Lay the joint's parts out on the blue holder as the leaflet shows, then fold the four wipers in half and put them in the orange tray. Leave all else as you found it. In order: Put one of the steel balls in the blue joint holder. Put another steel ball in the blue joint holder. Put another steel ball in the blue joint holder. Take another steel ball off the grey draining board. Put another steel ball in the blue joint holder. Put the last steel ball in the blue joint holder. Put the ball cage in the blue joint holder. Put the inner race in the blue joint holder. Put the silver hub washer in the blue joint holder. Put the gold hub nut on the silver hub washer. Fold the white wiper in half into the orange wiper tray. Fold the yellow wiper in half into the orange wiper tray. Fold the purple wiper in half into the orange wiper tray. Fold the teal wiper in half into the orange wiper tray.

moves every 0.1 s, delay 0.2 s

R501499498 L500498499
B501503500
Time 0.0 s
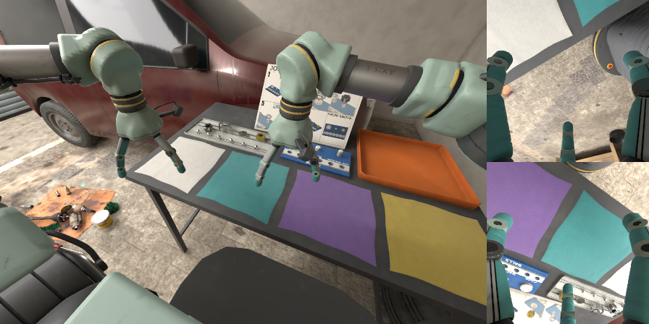C542 R524582328500600500409500541142t500418647i571541647m429541647e582530287 L441582335500600500591500460142t500582647i571459647m429459647e382520297 E524542

B502510500
L500499499 B505520500
R497499501 B507531500
B509541500
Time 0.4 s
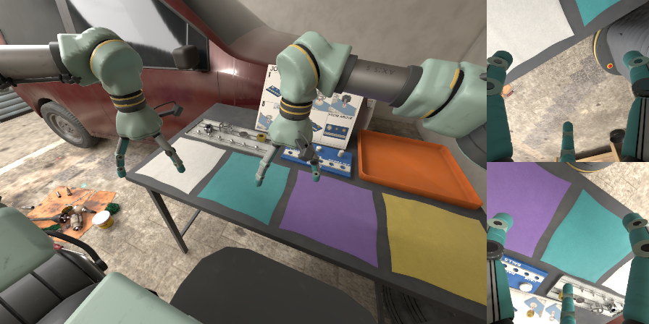C542 R524582328499600500409500541142t500418647i571541647m429541647e581530288 L440581335500600500591500460142t500582647i571459647m429459647e381520297 E524542

B511548500
B513554500
B513558500
B513560500
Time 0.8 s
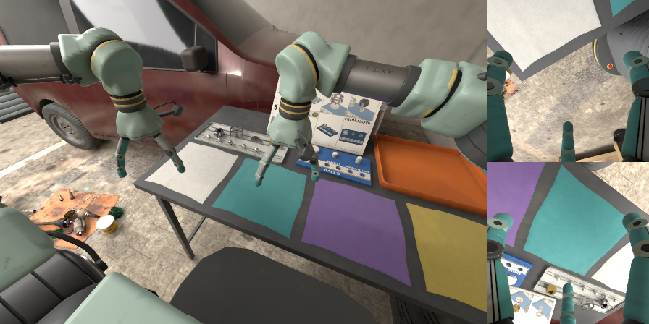C542 R524579335500600500408500540142t500418647i571541647m429541647e584526293 L440578341500600500592500461142t500582647i571459647m429459647e384517300 E524542

B514560500
B514559500
B513555500
B511550500
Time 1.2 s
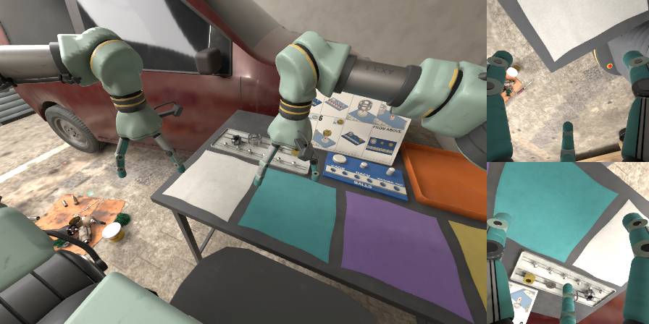C542 R520582336500600500409500541142t500418647i571541647m429541647e580529293 L436581343500600500592500460142t500582647i571459647m429459647e380520303 E524542

B510543500
B508535500
B506526500
B503515500
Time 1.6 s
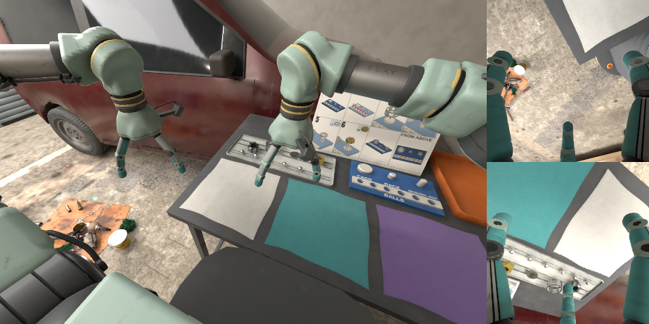C543 R526581331500600500409500541142t500418647i571541647m429541647e583528289 L442580338500600500591499459142t500582647i571459647m429459647e383519300 E524542

B501506501
L502498497 B500500507
B500499517
B500499529
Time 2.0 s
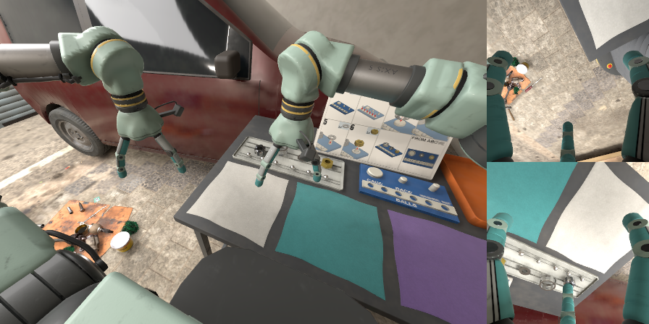C543 R528575333500600500409500540142t500418647i571541647m429541647e586522292 L445575340500600500592500460142t500582647i571459647m429459647e386513302 E524542

B500500539
B500501548
B500501557
B500500565
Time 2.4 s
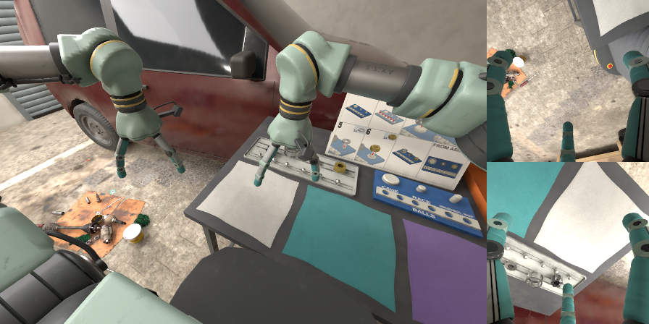C542 R527575334500600500409500540142t500418647i571541647m429541647e584523294 L443575341500600500592500460142t500582647i571459647m429459647e384514303 E524542

B500500571
B500500575
B500500579
B500500581
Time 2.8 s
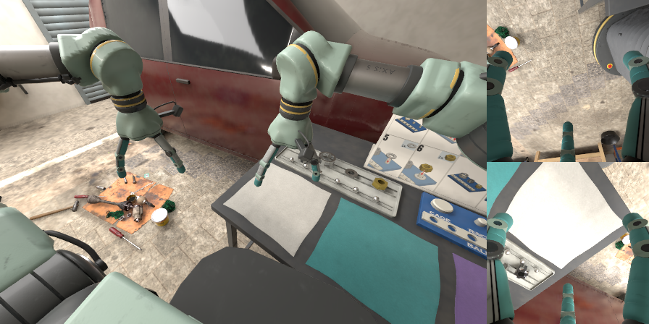C542 R524578334500600500409500540142t500418647i571541647m429541647e581526293 L440578340500600500592500460142t500582647i571459647m429459647e381517302 E524542

B500500582
B500500580
B500500578
B500500573
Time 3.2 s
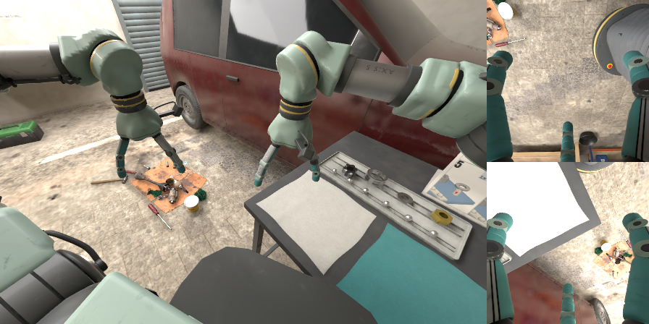C543 R527580333500600500407500537142t500418647i571541647m429541647e588528292 L443580336500600500593500463142t500582647i571459647m429459647e388519299 E524542

B500500568
B500500561
B500500553
B500500543
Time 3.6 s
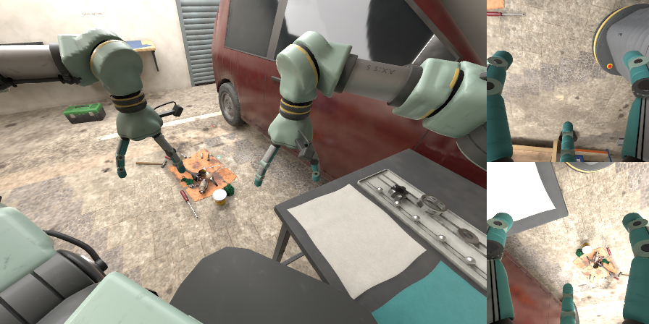C543 R525582334500600500407500538142t500418647i571541647m429541647e585529293 L441581338500600500593500463142t500582647i571459647m429459647e385520301 E524542

B500500533
B500500523
B500500512
hold
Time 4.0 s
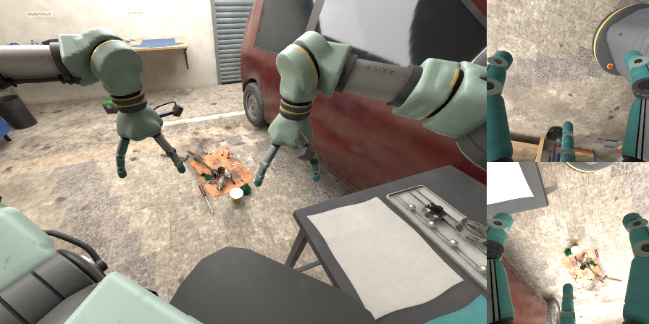C542 R523582331500600500408500539142t500418647i571541647m429541647e582529290 L440581337500600500592500461142t500582647i571459647m429459647e382520299 E524542

hold
hold
hold
hold
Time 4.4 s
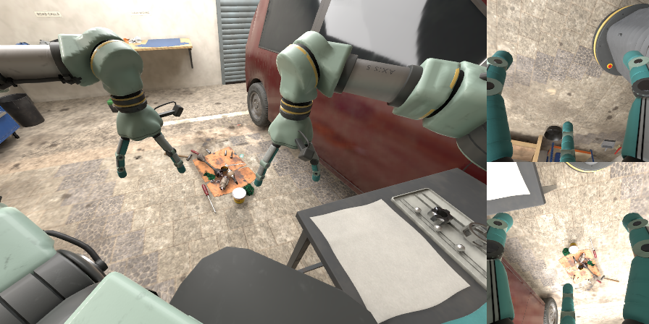C542 R525581331500600500409500541142t500418647i571541647m429541647e582528290 L441580338500600500591500459142t500582647i571459647m429459647e382519300 E524542

E492500
E471500
E441500
E408500
E379500
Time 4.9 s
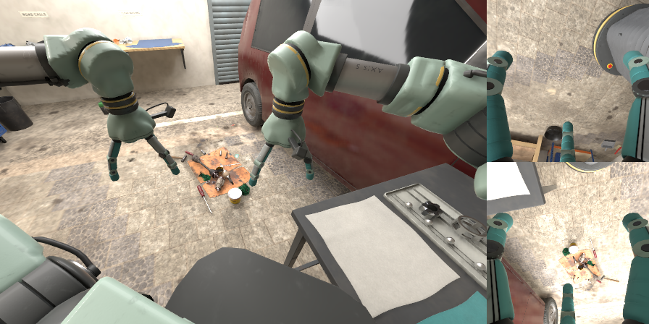C542 R521582332500600500407500537142t500418647i571541647m429541647e579529293 L437581335500600500593500463142t500582647i571459647m429459647e379520295 E520542

E357500
E346500
E345500
E356500
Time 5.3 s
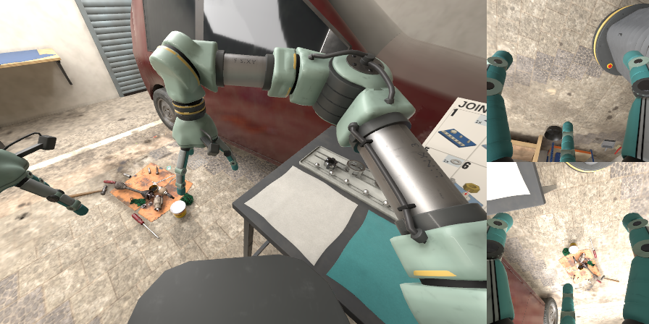C543 R479580332500600500400500492142t500418647i571541647m429541647e549528323 L402580298500600500600500508142t500582647i571459647m429459647e368519236 E491542

E376500
E405500
E441500
hold
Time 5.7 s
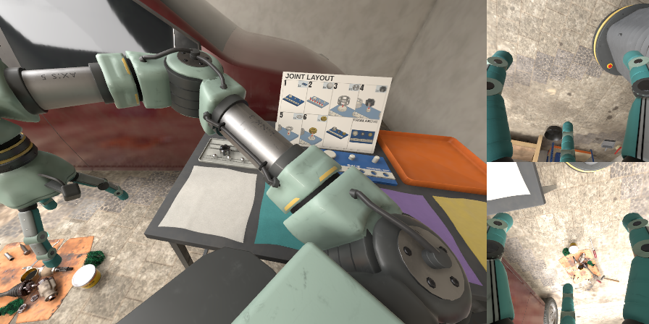C542 R415581299500600500423500436142t500418647i571541647m429541647e477528333 L372581227500600500576500565142t500582647i571459647m429459647e380519157 E457542

hold
hold
hold
hold
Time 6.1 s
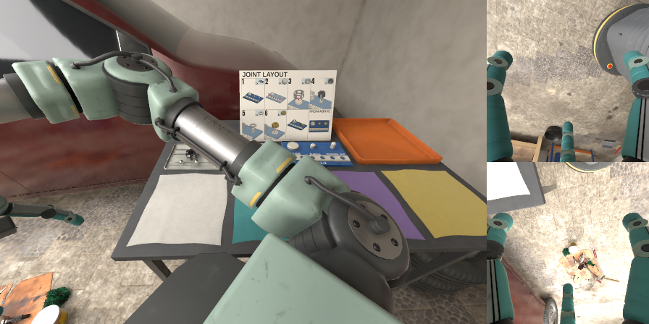C542 R407581280500600500438500422142t500418647i571541647m429541647e461528326 L380580201500600500562500579142t500582647i571459647m429459647e402519134 E448542

hold
R504500508500502500500t500502500i498499500m502499500
R507501516500504500500t500511500i491495500m509495500
R510504528500507500500t500512500i490494500m510494500
R513505538500509500500t500510500i491495500m509495500
R516507546500511500500t500507499i491495499m509495499
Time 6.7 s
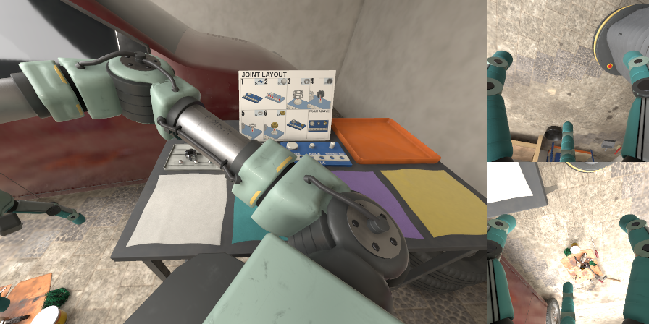C542 R408581283500600500436500423134t500425647i565538647m435538647e462528327 L380580201500600500562500579142t500582647i571459647m429459647e402519134 E448542

R518508552500512500500t500506500i491495500m509495500
R519509555500513500500t500505500i491495500m509495500
R519509556500514500500t500506500i490494500m510494500
R519508556500514500500t500507500i490494500m510494500
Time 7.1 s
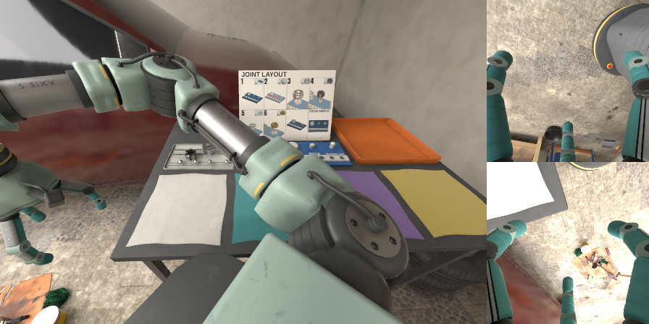C542 R413584298500600500427500432110t500435647i554531647m446531647e469530337 L380580201500600500562500579142t500582647i571459647m429459647e402519134 E448542

R519508556500513500500t500508500i490494500m510494500
R519509556501513500500t500508500i490494500m510494500
R519509556501513500500t500508500i490494500m510494500
R519509556501514500500t500508500i490494500m510494500
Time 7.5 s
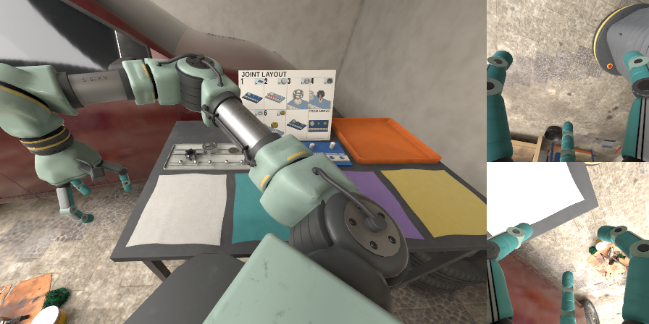C542 R416586317500600499417500444087t500443647i542525647m458524647e478532347 L378579201500600500562500579142t500582647i571459647m429459647e400518134 E448542

R519508556500514500500t500508500i489494500m511494500
R519508556500514500500t500511500i489494500m511494500
R519508557500514500500t500512500i489494500m511494500
R519509557500513500500t500512500i495497500m505497500
